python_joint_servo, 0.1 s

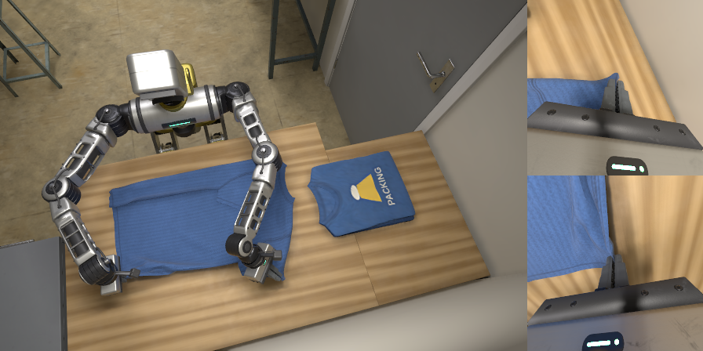R joints 97 37 -87 61 -89 98 -65, 569 -280 57, 2 0 -100, 100 0 2, 2. L joints 103 11 -105 46 -112 84 92, 683 211 100, 45 47 -76, 80 -59 11, 3. Torso joints 232. Base. Camera 770 114 1223, -36 11 -93, 24 97 3
right.servo_j([1.696, 0.638, -1.514, 1.073, -1.553, 1.713, -1.130])
right.gripper.move(0.002)
left.servo_j([1.803, 0.186, -1.824, 0.804, -1.962, 1.465, 1.601])
left.gripper.move(0.003)
torso.move(0.232)
base.move(0.000, 0.000, 0.000)

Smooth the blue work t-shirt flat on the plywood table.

right.servo_j([1.708, 0.662, -1.505, 1.111, -1.545, 1.724, -1.114])
left.servo_j([1.847, 0.223, -1.798, 0.869, -1.928, 1.529, 1.626])
left.gripper.move(0.000)
